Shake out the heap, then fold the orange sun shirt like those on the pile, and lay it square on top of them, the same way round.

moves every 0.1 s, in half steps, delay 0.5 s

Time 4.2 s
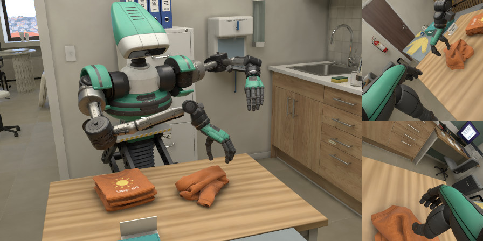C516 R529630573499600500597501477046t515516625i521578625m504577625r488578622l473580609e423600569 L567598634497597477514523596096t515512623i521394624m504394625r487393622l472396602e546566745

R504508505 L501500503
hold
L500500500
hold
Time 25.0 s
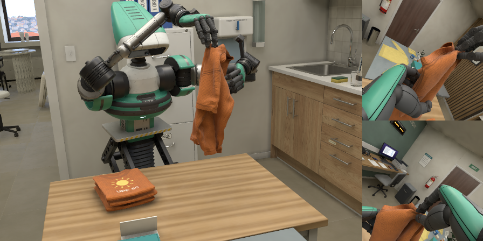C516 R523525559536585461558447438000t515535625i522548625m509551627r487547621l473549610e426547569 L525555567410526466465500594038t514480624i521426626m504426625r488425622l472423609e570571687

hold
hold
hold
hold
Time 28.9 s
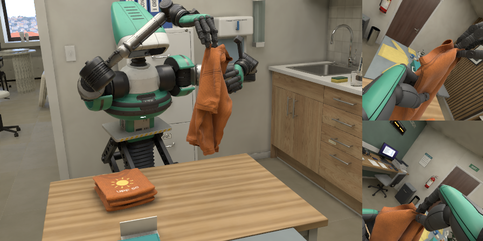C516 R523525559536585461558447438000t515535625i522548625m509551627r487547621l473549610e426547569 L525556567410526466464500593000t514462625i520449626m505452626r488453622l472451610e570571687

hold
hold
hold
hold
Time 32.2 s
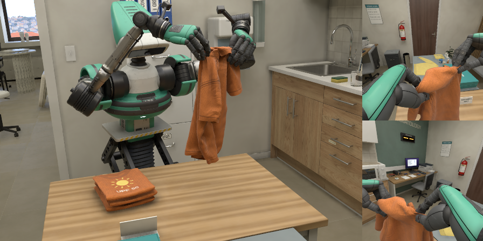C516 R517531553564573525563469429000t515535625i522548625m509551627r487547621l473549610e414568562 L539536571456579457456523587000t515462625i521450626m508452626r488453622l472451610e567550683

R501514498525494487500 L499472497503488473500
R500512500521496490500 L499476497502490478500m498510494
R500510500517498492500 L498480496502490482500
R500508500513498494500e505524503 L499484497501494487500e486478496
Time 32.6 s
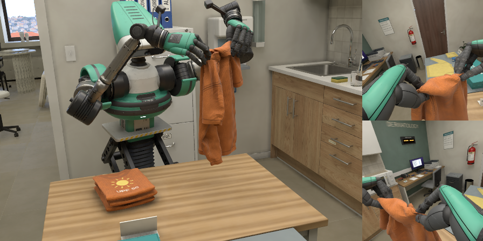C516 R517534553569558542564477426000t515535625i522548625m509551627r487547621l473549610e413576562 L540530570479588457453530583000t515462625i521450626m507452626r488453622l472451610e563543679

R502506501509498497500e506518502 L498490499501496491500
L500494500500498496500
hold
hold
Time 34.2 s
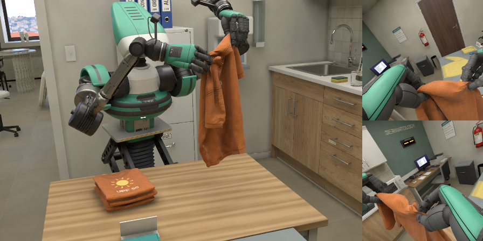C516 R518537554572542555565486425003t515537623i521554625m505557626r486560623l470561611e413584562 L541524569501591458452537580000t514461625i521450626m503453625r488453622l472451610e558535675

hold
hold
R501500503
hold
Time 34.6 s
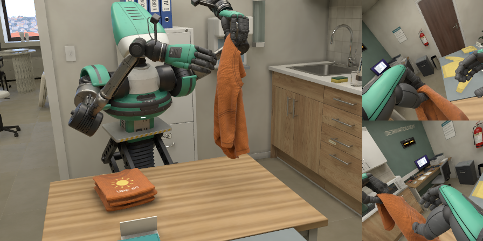C516 R518537554572542555565486425044t515517624i521576625m504576625r487576622l472578609e413585562 L541524569501591458452537580000t514461625i521450626m503453625r488453622l472451610e558535675

R502502504
R503504502
R503504502
R499504502
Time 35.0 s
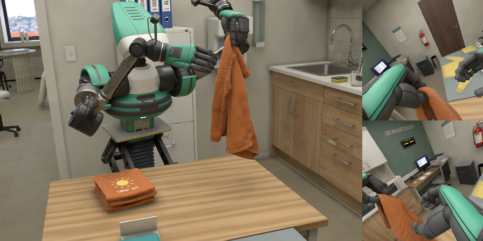C516 R518537554572542555565486425044t515517624i521576625m504576625r487577622l472579609e413585562 L541524569501591458452537580000t514461625i521450626m503453625r488453622l472451610e558535675

R491506499
R481508492503500499500
R471508486506498499500
R463510481507498497500
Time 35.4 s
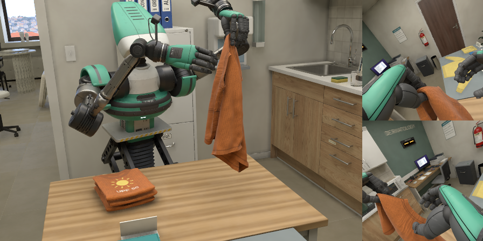C516 R519537554572542555565486425044t515517624i521576625m504576625r487577622l472579609e413585563 L541524569501591458452537580000t514461625i521450626m503453625r488453622l472451610e558535675

R458512477507498497500
R456514476508500498500
R461514479508500498500
R468518484508500498500
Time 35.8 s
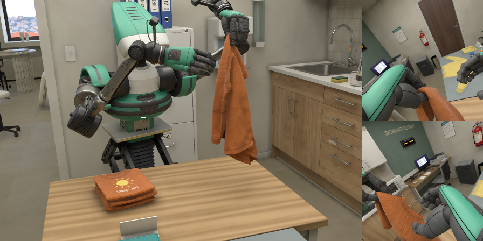C516 R515539553572540556565487425044t515517624i521576625m504576625r487577622l472579609e410587563 L541524569501591458452537580000t514461625i521450626m503453625r488453622l472451610e558535675

R477524488508498498500
R483532489508498498500
R489542491506500499500
R490552489507500500500
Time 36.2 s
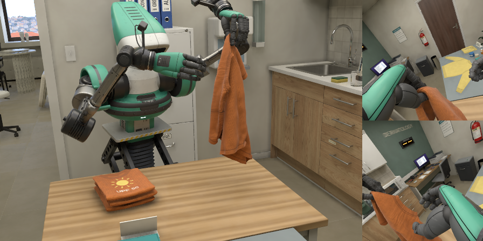C516 R507541548573536558565490425044t515517624i521576625m504576625r487577622l472579609e404591563 L541524569501591458452537580000t514461625i521450626m503453625r488453622l472451610e558535675

R490556489507500500500
R492560487507500500500
R493562488507500500500
R495560490507500500500
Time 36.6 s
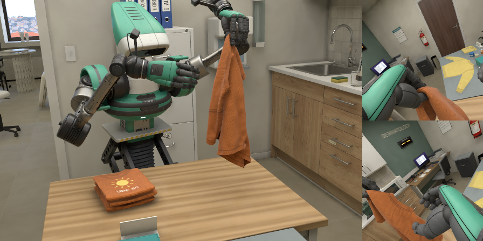C516 R503548546573532561565493425044t515517624i521576625m504576625r487577622l472579609e400596565 L541524569501591458452537580000t514461625i521450626m503453625r488453622l472451610e558535675

R495552492e494530517
R496544495504498500500
R498532496
R499522497503500499500
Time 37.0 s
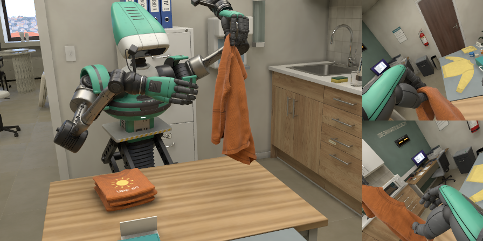C516 R502560543573528562565497424044t515517624i521576625m504576625r487577622l472579609e395603568 L541524569501591458452537580000t514461625i521450626m503453625r488453622l472451610e558535675

hold
R500502500
hold
hold
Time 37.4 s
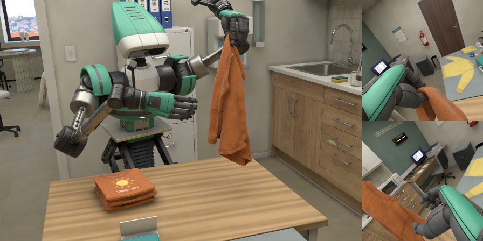C516 R501569542573526564566500425044t515517624i521576625m504576625r487577622l472579609e394608571 L541524569501591458452537580000t514461625i521450626m503453625r488453622l472451610e558535675

hold
hold
hold
hold
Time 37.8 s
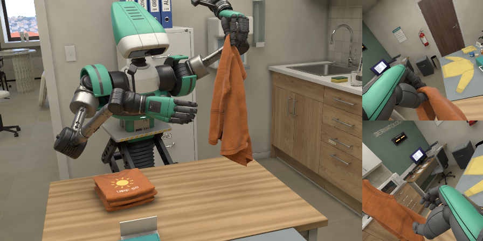C516 R501570542573526563566500425044t515517624i521576625m504576625r487577622l472579609e394609571 L541524569501591458452537580000t514461625i521450626m503453625r488453622l472451610e558535675

hold
hold
hold
hold
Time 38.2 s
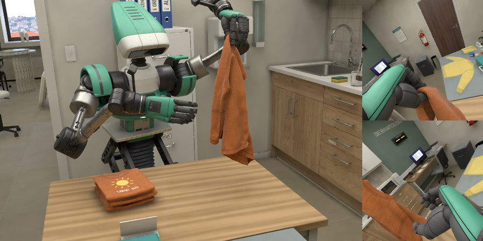C516 R501570542573526563566500425044t515517624i521576625m504576625r487577622l472579609e394609571 L541524569501591458452537580000t514461625i521450626m503453625r488453622l472451610e558535675

hold
hold
hold
hold
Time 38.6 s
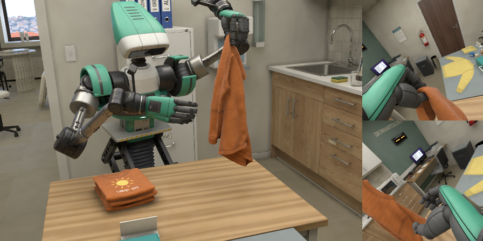C516 R501570542573526563566500425044t515517624i521576625m504576625r487577622l472579609e394609571 L541524569501591458452537580000t514461625i521450626m503453625r488453622l472451610e558535675

hold
hold
hold
hold
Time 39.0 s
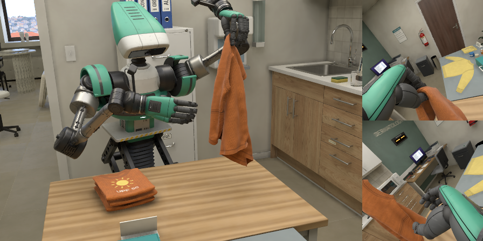C516 R501570542573526563566500425044t515517624i521576625m504576625r487577622l472579609e394609571 L541524569501591458452537580000t514461625i521450626m503453625r488453622l472451610e558535675

hold
hold
hold
hold
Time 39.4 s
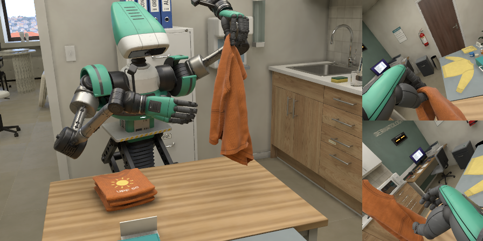C516 R501570542573526563566500425044t515517624i521576625m504576625r487577622l472579609e394609571 L541524569501591458452537580000t514461625i521450626m503453625r488453622l472451610e558535675

hold
hold
hold
hold
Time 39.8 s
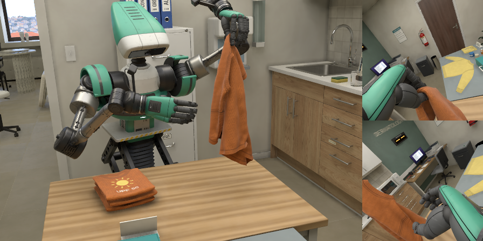C516 R501570542573526563566500425044t515517624i521576625m504576625r487577622l472579609e394609571 L541524569501591458452537580000t514461625i521450626m503453625r488453622l472451610e558535675

hold
L499498502500502500500
R501500503 L501498503500504500500
R502500504500498500500 L502500501500508500500
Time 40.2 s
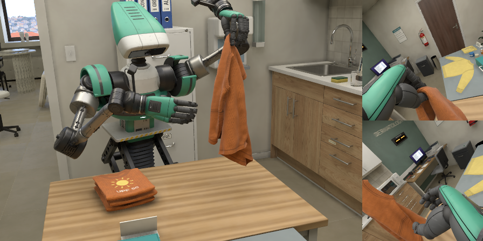C516 R501570542573526563566500425044t515517624i521576625m504576625r487577622l472579609e394609571 L541524569501591458452537580000t514461625i521450626m503453625r488453622l472451610e558535675

R505500503 L502500501500512500500
R505500503500496500500 L502500501500516500500
R507502504 L503498502500518500500
R507502504500496500500 L503498502500522500500
R507502507500496500500 L503498502499524502500
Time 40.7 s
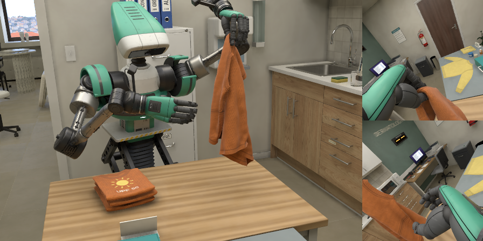C516 R501570542573526564566500425044t515517624i521576625m504576625r487577622l472579609e394609571 L541524569500591458455537581000t514461625i521450626m503453625r488453622l472451610e559536675

R507502507500494500500 L504498500499526502500
R510502507500494500500 L504498500500528500500
R510502507500494500500 L504498500500532500500
R510504507500494500500 L504498500500532500500
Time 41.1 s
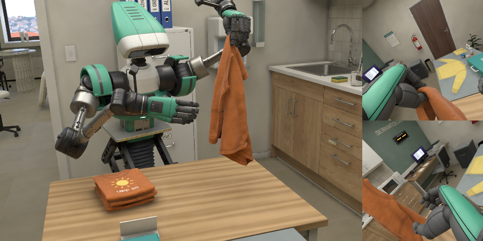C516 R502571543571526565567500426044t515517624i521576625m504576625r487577622l472579609e395609571 L541524569496591458463537585000t514461625i521450626m503453625r488453622l472451610e560537676

R510504507500494500500 L504498500499534502500
R512502508500494500500 L502498501499534502500
R512502508500494500500 L503500502500534500500
R511504509500494500500 L504498500500534500500
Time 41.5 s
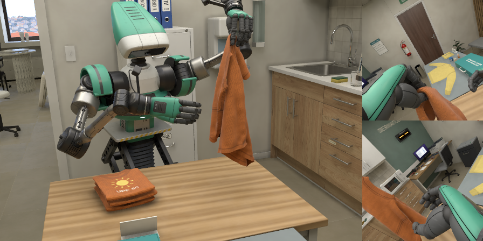C516 R504571544568526568571500429044t515517624i521576625m504576625r487577622l472579609e398609571 L542523570487591460483537591000t514461625i521450626m503453625r488453622l472451610e562542675

R509504508500494500500 L503498499502534501500e492502476
R510504507500494500500 L503498499502532501500
R510502507500494500500 L502498501500532500500
R509502508500494500500 L503498499500530500500
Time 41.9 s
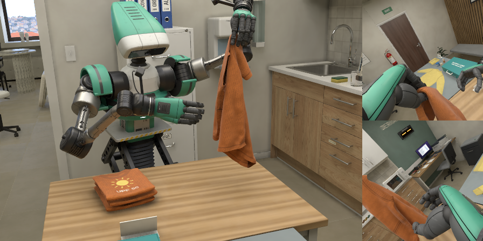C516 R506572546566526571573500432044t515517624i521576625m504576625r487577622l472579609e399609571 L542523570478590463502538592000t514461625i521450625m503453625r488453622l472451610e562544673

R507502507 L503498499500528500500
R508502505500496500500 L502498501500526500500
R507502504500496500500 L502500501500524500500
R507502504500496500500 L502500501502520501500
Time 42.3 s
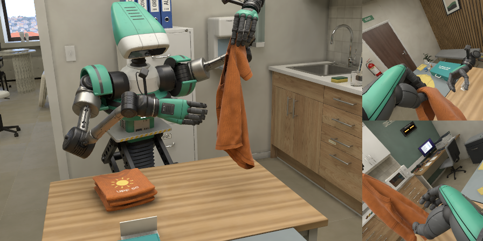C516 R508573547562526574577500436044t515517624i521576625m504576625r487577622l472579609e403608570 L543523570470591471526538589000t514461625i521450625m503453625r488453622l472451610e561545666

R507502504500496500500 L500500500502518501500
R505500503 L500498500500514500500
R502500504 L500498500500510500500
L501498503500506500500
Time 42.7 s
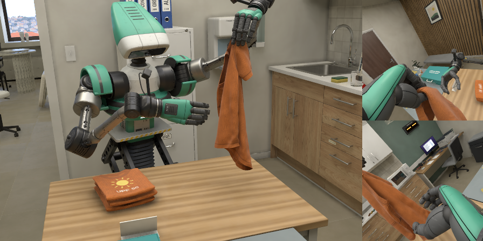C516 R510574549560526576579500438044t515517624i521576625m504576625r487577622l472579609e404608570 L543523570465591476543538582000t513461625i521450625m503452625r488453622l472451610e557545660

L499498502
hold
hold
hold
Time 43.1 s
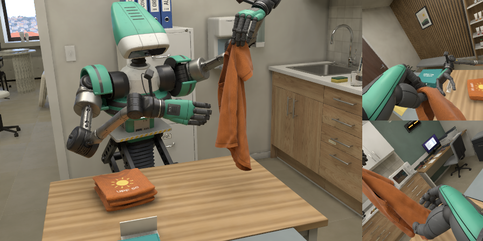C516 R511574549558526577580500440044t515517624i521576625m504576625r487577622l472579609e406608570 L543523570462591481551538577000t513461625i521450625m503452625r488453622l472451610e554543655

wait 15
R503500502500498500500
R506500506500496500500
R511498512500492500500
R516498515498490499500
R521498519498486499500
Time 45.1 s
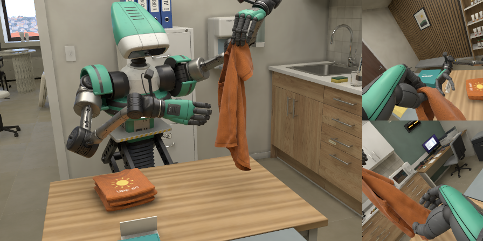C516 R511574549558526577580500440044t515517624i521576625m504576625r487577622l472579609e406608570 L543523570462591481552538577000t513461625i521450625m503452625r488453622l472451610e554543655

R522500521500486500500
R524500522500484500500
R525498524500484500500
R525498524500484500500
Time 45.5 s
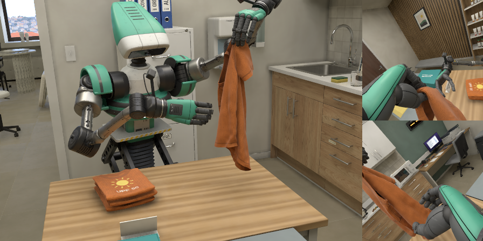C516 R513574551555526580582500443044t515517624i521576625m504576625r487577622l472579609e408607570 L543523570462591481552538577000t513461625i521450625m503452625r488453622l472451610e554543655

R525500524500486500500
R522500521500486500500
R518498516500488500500
R513498513500492500500
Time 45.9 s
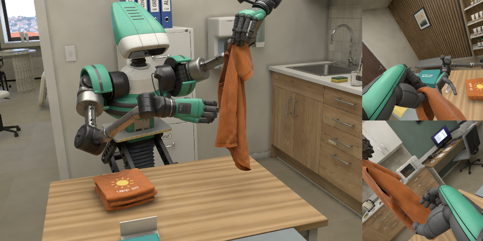C516 R517574555547526585588500452044t515517624i521576625m504576625r487577622l472579609e413606570 L543523570462591481552538577000t513461625i521450625m503452625r488453622l472451610e554543655

R508500510500494500500
R504500505
hold
hold
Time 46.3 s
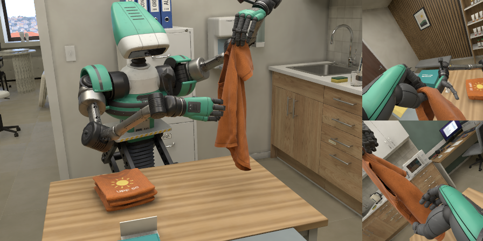C516 R522574560537526589592500462044t515517624i521576625m504576625r487577622l472579609e421603570 L543523570462591481552538577000t513461625i521450625m503452625r488453622l472451610e554543655

hold
R498498503500504500500
R496498507500508500500
R492500512500516500500
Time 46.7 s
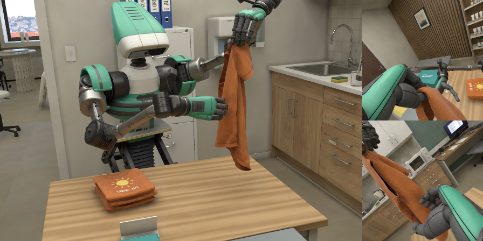C516 R523574561534526590594500465044t515517624i521576625m504576625r487577622l472579609e423602570 L543523570462591481552538577000t513461625i521450625m503452625r488453622l472451610e554543655

R492500516500522500500
R490500522500526500500
R490500527500530500500
R489500528500532500500
R489500528500530500500
